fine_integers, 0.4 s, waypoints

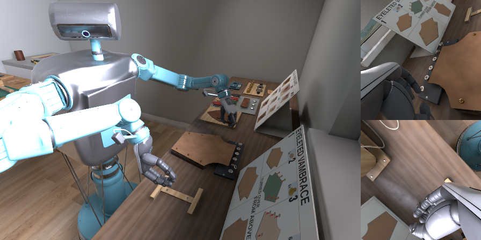R 528 -214 162, 94 0 -34, -34 0 -94, 12, tips 15 34 124, 21 60 125, 4 61 125. L 578 277 85, 3 -4 -100, -80 60 -5, 13, tips 18 -27 106, 18 -67 108, 6 -44 74. Base. Camera 717 -557 569, -37 79 -49, 90 43 1
52750,-21441,16193,-14649,14584,-10236,1166,1514,3379,12421,2120,6028,12524,353,6062,12539,57822,27710,8489,-14046,28024,-834,1267,1756,-2743,10617,1761,-6653,10798,588,-4368,7368,0,0,0

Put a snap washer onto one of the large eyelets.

52754,-21442,16188,-14647,14576,-10227,1172,1522,3329,12367,2121,6034,12505,356,6049,12537,66057,24411,2549,-15972,27067,-4,1278,1750,-2708,10599,1757,-6641,10789,583,-4407,7329,-8,5,1
